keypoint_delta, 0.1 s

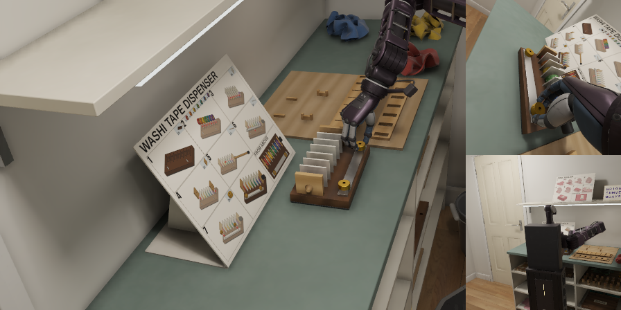R 199 736 1166, -1 100 1, -87 0 -48, 21, tips 12 22 105, 20 56 106, 5 55 106, -8 36 47, -18 35 43. Base. Camera 785, -7 53 85, 99 14 0

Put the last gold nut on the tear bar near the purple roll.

R500499500507499503493499496t500496499i500505500m500505499r500500500l500500500 B500500500
